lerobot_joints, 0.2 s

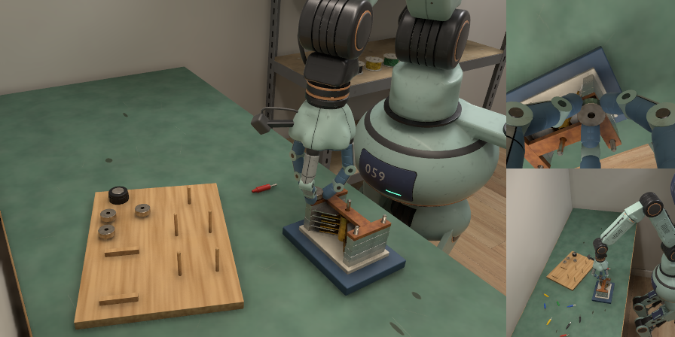R joints -12 14 113 -3 44 171, 404 86 99, 0 -1 -100, -92 -39 1, 19, tips 0 -17 146, 15 9 146, -15 9 147. Torso joints 223. Base. Camera 890 457 497, -59 -62 -52, -74 67 3
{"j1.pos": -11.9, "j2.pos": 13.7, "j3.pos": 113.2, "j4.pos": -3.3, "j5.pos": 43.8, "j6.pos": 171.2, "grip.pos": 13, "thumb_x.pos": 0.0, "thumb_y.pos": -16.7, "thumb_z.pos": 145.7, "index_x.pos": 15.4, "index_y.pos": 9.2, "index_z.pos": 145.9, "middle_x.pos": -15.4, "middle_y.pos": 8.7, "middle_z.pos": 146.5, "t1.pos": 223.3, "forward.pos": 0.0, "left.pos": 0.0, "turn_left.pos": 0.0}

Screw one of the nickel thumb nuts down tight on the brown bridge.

{"j1.pos": -11.9, "j2.pos": 13.6, "j3.pos": 113.2, "j4.pos": -3.4, "j5.pos": 43.9, "j6.pos": 168.7, "grip.pos": 3, "thumb_x.pos": 0.0, "thumb_y.pos": -14.7, "thumb_z.pos": 144.7, "index_x.pos": 13.3, "index_y.pos": 8.2, "index_z.pos": 144.9, "middle_x.pos": -12.4, "middle_y.pos": 6.7, "middle_z.pos": 145.5, "t1.pos": 223.4, "forward.pos": -0.1, "left.pos": 0.2, "turn_left.pos": 0.0}
